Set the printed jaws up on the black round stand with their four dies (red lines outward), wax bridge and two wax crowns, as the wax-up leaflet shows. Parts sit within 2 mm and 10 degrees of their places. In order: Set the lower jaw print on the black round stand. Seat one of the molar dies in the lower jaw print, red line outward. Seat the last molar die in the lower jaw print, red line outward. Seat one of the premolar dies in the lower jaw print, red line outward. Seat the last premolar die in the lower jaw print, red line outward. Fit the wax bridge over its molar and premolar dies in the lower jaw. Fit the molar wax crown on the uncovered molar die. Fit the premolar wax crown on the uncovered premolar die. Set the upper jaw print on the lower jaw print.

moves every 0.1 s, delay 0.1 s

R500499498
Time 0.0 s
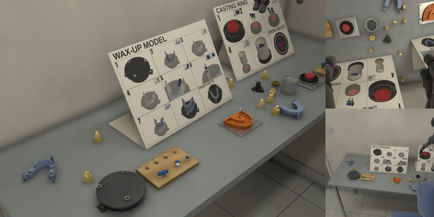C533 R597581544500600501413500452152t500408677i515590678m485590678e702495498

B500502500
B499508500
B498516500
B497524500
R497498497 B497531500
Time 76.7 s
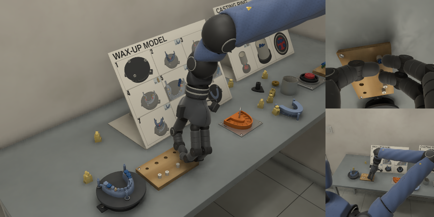C533 R513655432485597479551490415000t500488660i515512661m485508660e632540464

hold
hold
Rt500502499m500499500
R500497499e503499499
R500494499e504497498
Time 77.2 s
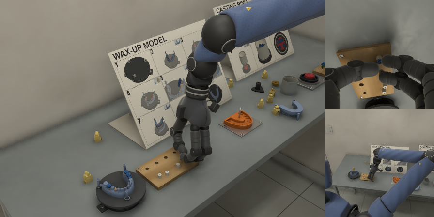C533 R513655432485597479551490415001t500488658i515512660m485509660e632540464

R499488498500494500500e501494497
R498483498500485500500i500499500e495489494
R494480496500477500500e486484492
R489479491500474500500e477481490
R483481486500473500500e467480489
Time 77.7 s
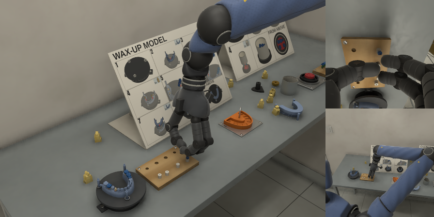C533 R512648431490597476570490429000t500489658i515511660m485508659e629535461

R478489482500473500500e459482489
R475496480500473500500
R475498479500473500500
R476498479500473500500
R475498479500473500500
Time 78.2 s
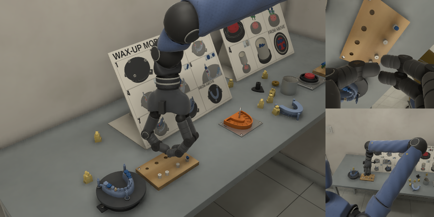C533 R501644422503597474595490470000t500489658i515511660m485508659e608525454

R476499479500473500500e451485478
R476499479500473500500e452484474
R476499478500473500500
R475499479500473500500
R475499479500473500500
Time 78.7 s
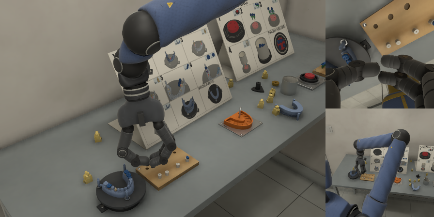C533 R489644411515596479597489519000t500489658i515511660m485508659e584517441

R475499478500473500500
R476499478500473501500
R477500479501473501500
R478500481501474501500e464488459
R480500482500474500500
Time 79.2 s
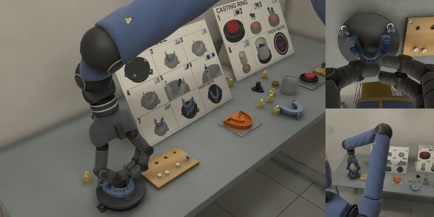C533 R478645402523597488579489560000t500489658i515511660m485508659e562510423

R485502485500475500500
R491505491500478500500
R496505495500484501500
hold
hold
